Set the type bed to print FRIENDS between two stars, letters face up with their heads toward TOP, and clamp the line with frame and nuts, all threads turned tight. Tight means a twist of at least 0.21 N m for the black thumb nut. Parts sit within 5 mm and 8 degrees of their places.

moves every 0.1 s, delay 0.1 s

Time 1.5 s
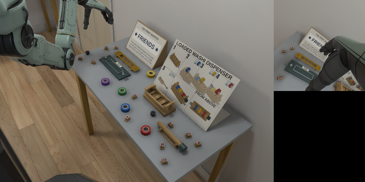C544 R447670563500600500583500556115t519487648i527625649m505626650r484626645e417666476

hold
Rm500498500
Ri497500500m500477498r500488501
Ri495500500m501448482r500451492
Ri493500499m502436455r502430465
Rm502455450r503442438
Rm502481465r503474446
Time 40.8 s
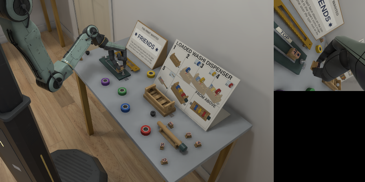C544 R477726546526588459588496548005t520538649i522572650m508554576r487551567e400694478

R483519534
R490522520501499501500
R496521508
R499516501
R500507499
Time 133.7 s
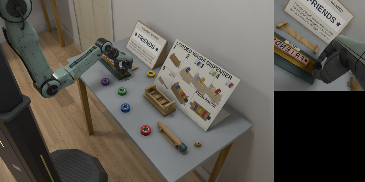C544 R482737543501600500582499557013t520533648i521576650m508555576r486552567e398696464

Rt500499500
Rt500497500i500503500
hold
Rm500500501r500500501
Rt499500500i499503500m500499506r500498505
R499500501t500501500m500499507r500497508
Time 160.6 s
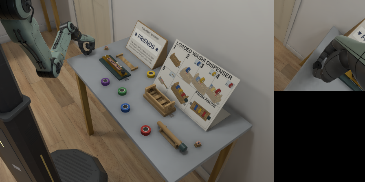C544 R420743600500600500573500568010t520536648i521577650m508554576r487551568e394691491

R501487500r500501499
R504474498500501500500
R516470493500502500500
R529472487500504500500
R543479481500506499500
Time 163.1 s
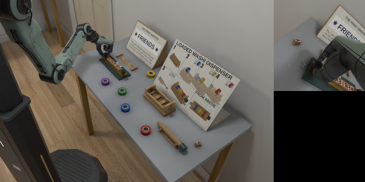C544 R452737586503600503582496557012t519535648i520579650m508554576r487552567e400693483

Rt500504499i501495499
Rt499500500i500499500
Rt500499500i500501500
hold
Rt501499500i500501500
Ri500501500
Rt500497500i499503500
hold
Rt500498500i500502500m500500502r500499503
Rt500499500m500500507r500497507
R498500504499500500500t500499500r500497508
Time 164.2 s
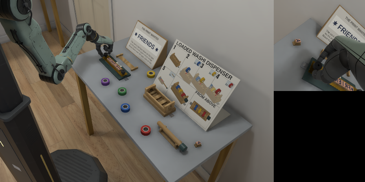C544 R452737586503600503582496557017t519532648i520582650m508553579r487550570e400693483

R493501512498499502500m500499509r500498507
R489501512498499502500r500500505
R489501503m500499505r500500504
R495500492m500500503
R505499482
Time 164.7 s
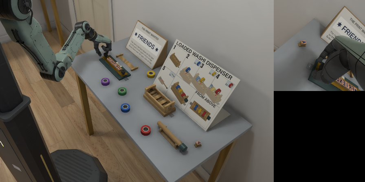C544 R448737588501600500582499557017t519531648i520582650m508552589r487548579e400692485

R510500477
R507501475t500499500i499496499
R509501485i499492498
R519500505i500491498
R518500520i500496499
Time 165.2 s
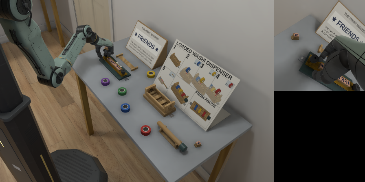C544 R456737582501600501582499557016t519531648i520580649m508552589r487548579e400693481

R503501524i500500501
R493500524i500502501
R493499524t505503500
R490499516
R480500498t509514500
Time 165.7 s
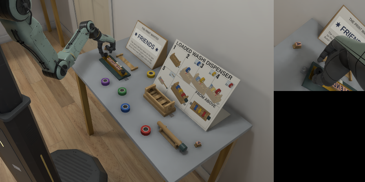C544 R453737592501600500582499558024t518524649i520582650m508552589r487548579e402690490

R482501481500500500500t505511499
R497500475t500502500
R507499476t498498500
R506501475t497497500
R509502485i500492498
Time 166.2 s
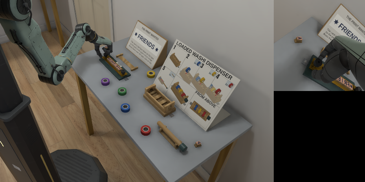C544 R451737581501600501582499558020t520531649i520588651m508552589r487548579e399694479

R520501505i500491498
R518499520
R503500524i500500501
R492500523
R493499524i500501500
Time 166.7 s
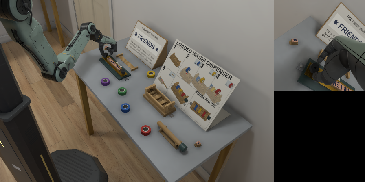C544 R455737588500600500582500558024t513524649i520581650m508552589r487548579e402691487

R490499516t508508500
R480500498t509514499
R482501481t505511499
R497500476t500502500
R507499475t498498500
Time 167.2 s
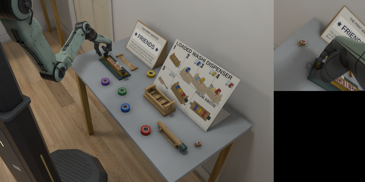C544 R449737586501600501582499558016t522533648i521585650m508552590r487548579e400693484

R507501474
R509502485i500492499
R520501505t499499500i500491499
R518499520i500496500
R503500524i500500501
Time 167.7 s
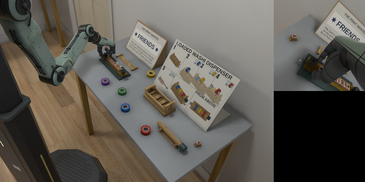C544 R456737584501600500582499557016t520531648i520580650m508552589r487548579e402692484

R492500523i500502500
R493499524i500501500
R490500516t508508500
R480500497t509514499
R482501481t505512499
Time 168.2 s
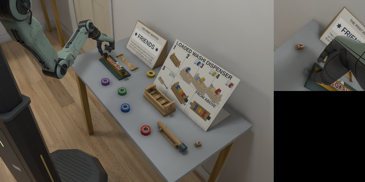C544 R449737590501600500582500558016t521531649i520581650m508552590r487548579e401691488

R497499476t500502500
R507499476t498498500
R507502475t497497500
R509502485i500492499
R520500505t499499500i500491498
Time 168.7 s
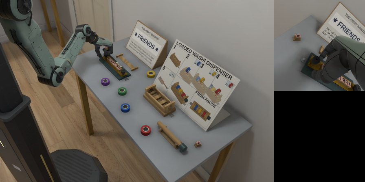C544 R452737580501600501582499558018t520531648i520584651m508552589r487548579e399694479

R518499519i500496499
R503500523i500501500
R492501524
R493499525
R490499516t508508500
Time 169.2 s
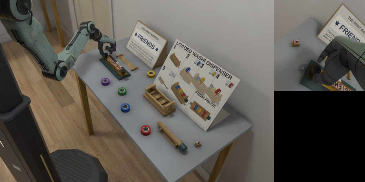C544 R454737590500600500582500558028t514519649i520581650m508552590r487548579e403690490

R480500497t509514499
R482502481t505512499
R497500476t500502500
R507499475t498498500
R506501474
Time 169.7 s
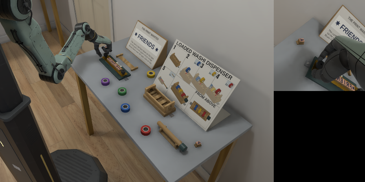C544 R450736584501600501582498558019t521532649i520588651m508552590r487548579e399693482

R509502485i500492499
R520501506t499499500i500491499
R519499520i500496499
R503500524i500499500
R492500523i500501500
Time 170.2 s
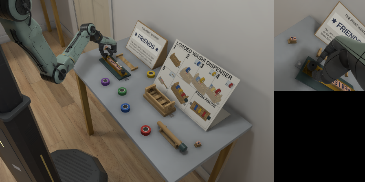C544 R456737586500600500582500558019t515528648i520580650m508552589r487548579e402692486

R492499524
R490499516t508508500i500501500
R480500498t509514499
R482501481t505511499
R497500476t500502500
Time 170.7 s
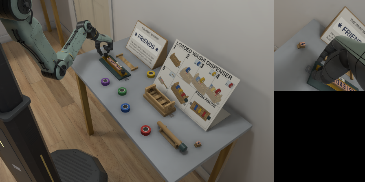C544 R448737587501600500582499558015t522533648i520582650m508552590r487548579e400692486

R507499476t498498500
R507501474
R507502482i500492499
R513501500t499499500i500491499
R515499509
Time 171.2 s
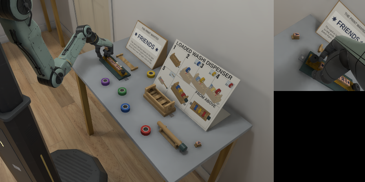C544 R453737580501600501582499558017t520531648i520581650m508552589r487548579e400694480

R509500506i499500500
R502500502i500502500
hold
hold
hold
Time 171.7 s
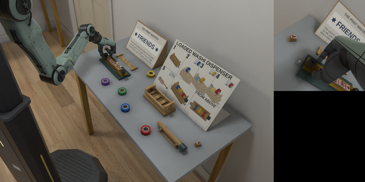C544 R455737582501600500582499557017t519530648i520581650m508552590r487548579e401693482

hold
R500501501
hold
hold
R504500503
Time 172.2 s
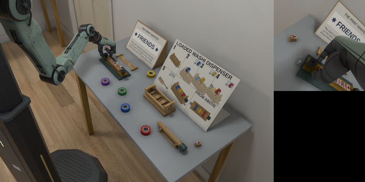C544 R455737582501600500582499558017t519530648i520582650m508552590r487548579e401693482

R507501507500500501500
R500500514
R492499520
R491499523
R493499523t506505500
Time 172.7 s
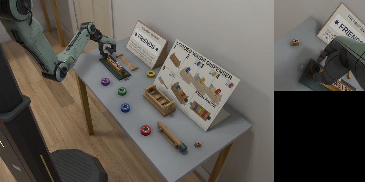C544 R454737589500600500582501558026t513522649i520582650m508552590r487548579e403691489

R486500507t508511499
R479500488t506513499
R489500476t502505499
R504499475t499499500
R508500476
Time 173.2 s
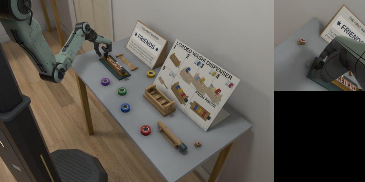C544 R449737585500600501582499558018t521533648i520588651m508552590r487548579e400693483

R506501478i499493499
R514501494i500490499
R522500513i500492499
R512500523i500498500
R496501524t499500500i500501500
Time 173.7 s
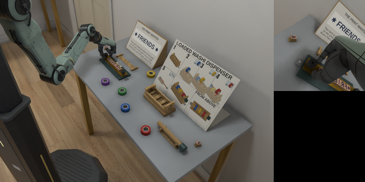C544 R456737585500600500582500558017t519530648i520580650m508552589r487548579e402692485

R492500524i500502500
R493499523t506505500
R485500507t508511500
R479501488t506513499
R489501476t502505499
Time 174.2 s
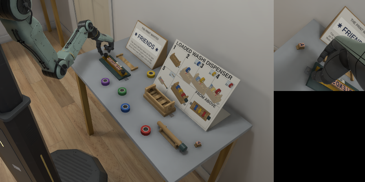C544 R449738590500600500582500558016t521532649i520582650m508552590r487548579e401692487

R504498475t499500500
R508500476t498497500
R506501477i499493499
R510501490i500490499
R515500506499499500500t499499500
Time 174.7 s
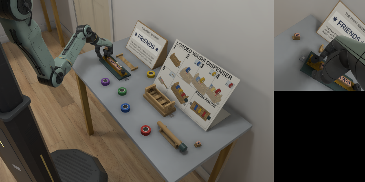C544 R452737579500600501582500558017t520531648i520582650m508552589r487548579e399694479

R509500513499494500500i500499500
R499501513500487500500i500502500
R494501510500479500500
R494500508500472500500
R496500505501470500500
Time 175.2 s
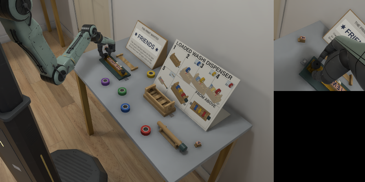C544 R452738586500600499560501580018t519530648i520582650m508552590r487548579e402693482

R499500502501470500500
R500500500501474500500
R500499500501481501500
R500499500500489501500
R501499500500496500500
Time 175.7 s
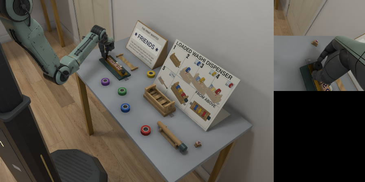C544 R452737586500600500523500597018t519530648i520582650m508552590r487548579e406692483

hold
hold
R499501499t500502500i500498500
Rt500505500i500496500
Ri500496500
R500500500500502501500t500504500i500495500
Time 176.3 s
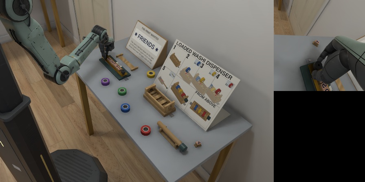C544 R452738586500600500522500597014t519533648i520580650m508552590r487548579e406692483

R500500500500510501500t500504500i500495500
R500500500500519500500t500499500i500499500
R500500500500523499500t501510497i502489497m500500498r500500498
R500500500500524499500t503521493i504479492m500499496r500500496
R500500499500524500500t504529490i505472489
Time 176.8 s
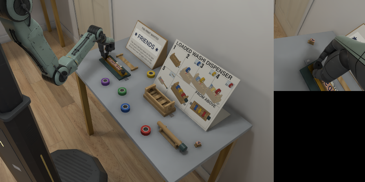C544 R452738586500600500553500585008t518536648i521576650m508552588r487548577e403693481

R500499499500524500500m500500496r500500496
R500499499499524500500t506528490i504473489m500500496r500500497
R500499500499523500500m500500496r500500497
R500499500500523499500t507528490m500500496r500501497
R500499500500524499500
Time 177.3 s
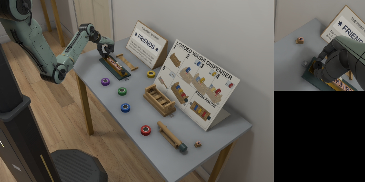C544 R452738586499600500582500557007t516538648i525575650m508552582r487548573e401692485

R500499500499524500500t510528490m500500496r500501497
R500499500499524500500
R500499500500524500500t512528490i500473489m500501497r500501497
R500499500500524500500
R500499499499524500500
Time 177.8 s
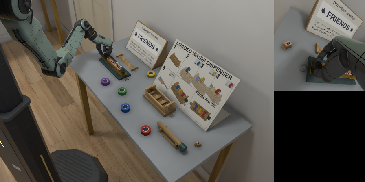C544 R452738586500600501599500514008t516537648i522575649m508553577r487550568e401689495

R500499499499522500500t512529489i504474490m500501499r500502499
R500499499499514500500
hold
hold
R500499498t510522493i503480493
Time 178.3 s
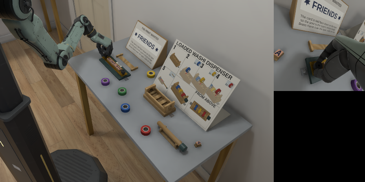C544 R452738586500600500599500489009t516537648i521575649m508554576r487552567e401686501

R500499498500501500500t503508498i501493498
Rt500499500i500501500
hold
hold
Rt501500500i499500500
Rt500498500i499502500
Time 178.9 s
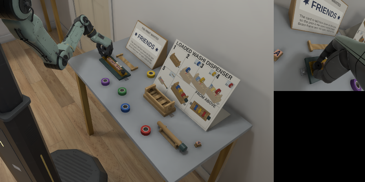C544 R452738586500600500599500488012t516534648i521577650m508554576r487552567e401686501

Rt501494500i499506500m500499503r500498504
Rt502494500i499506500m500499505r500498506
Rt503497500i500503500m500500507r500499506
R500500500500499500500m500500507r500499507
R500500501500493500500t501501500i500499500m500500503r500499506
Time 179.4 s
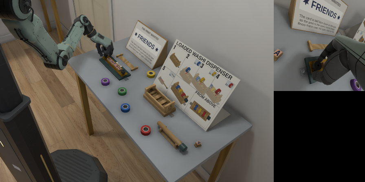C544 R452738586500600500599500488020t519529648i520583650m508553583r487550574e401686501

R500500500500485500500m500500503r500498505
R501500499500474500500m500500503
R501499500501466501500
R501499500501465501500m499500503
R500499500501466500500m499500503
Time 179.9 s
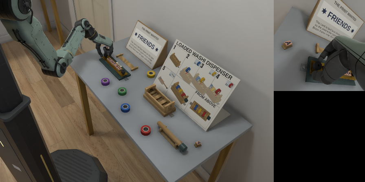C544 R452737586499600499590501543019t519529648i520583650m508552588r487548579e401691489

R500500500501467500500
R500500500501469500500
R500499499501470500500
R501499500501473500500
R501500500501478500500
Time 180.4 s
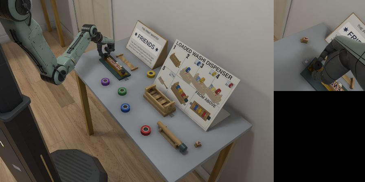C544 R452737586500600499557500582019t519529648i520583650m508552589r487548579e402693482

R500500500501485501500t500502500i500498500
R500500500501493501500t500504500i500495500
R500500500500498500500
Rt500503500i500495500
Rt500503500i500495500
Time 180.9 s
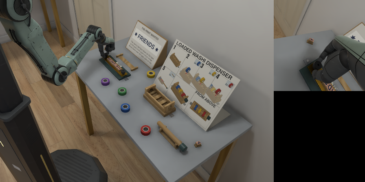C544 R452737586500600500544500590013t519534648i520579650m508552589r487548579e404693481

Ri500500499
Rt500503500i500501499
Rt500502500i501495499
Rt501512497i502483496m500500497r500501498
Rt502523492i504472491m500500496r500500496
Rt503528490i506469488m500500496
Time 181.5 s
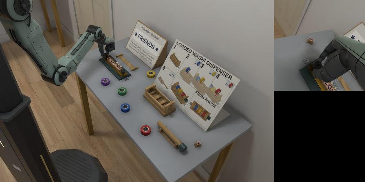C544 R452737586500600500544500590009t520536648i521577650m508553588r487549578e404693481

Rm500500496r500500497
R499500500500503501500i502470488m500500496r500500497
R497499500500511501500t508525491i491472488m501500496r500500497
R497499500500519500500t513524491i490473488m501500496r500501497
R499499499500522499500t516521493i494475489m500500496r500501497
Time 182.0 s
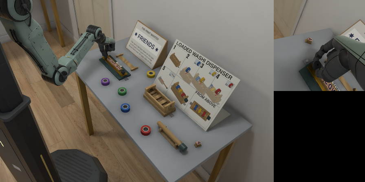C544 R452737586499600500558500581005t511539647i526574650m508553581r487549572e402693482

R501499498499522500500t518526490i500472488m500500496r500501497
R501500498499522500500i503472489m500501497r500501497
R501500497499523500500i505473489m500501498
R500500497499523500500t515528490r500501498
R499500498499523499500
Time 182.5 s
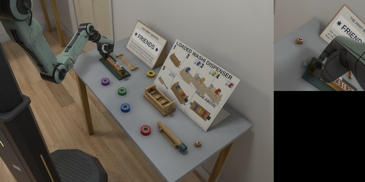C544 R452737586499600500586501551008t515537648i522575650m508554576r487550568e401692486

R499500499499523499500
R499500499499523500500
R500500498499524500500t517528489r500501500
R499500498499520500500
R498499502500511500500
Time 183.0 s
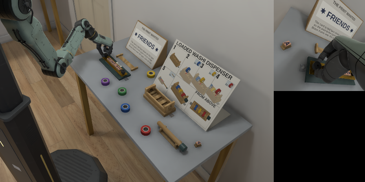C544 R453738584500600500599500516006t517538647i522573649m508554576r487551567e401689494

R499499505
hold
hold
R500500501500500500500
Rt516526490i504475490
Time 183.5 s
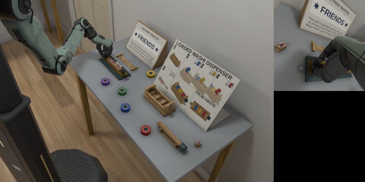C544 R453738584500600499599500510005t518539647i522573649m508554576r487552567e401689494

hold
hold
Rt510519494i501482494
Rt502506499i499495499
Rt499500500i500501500
Rt501500500
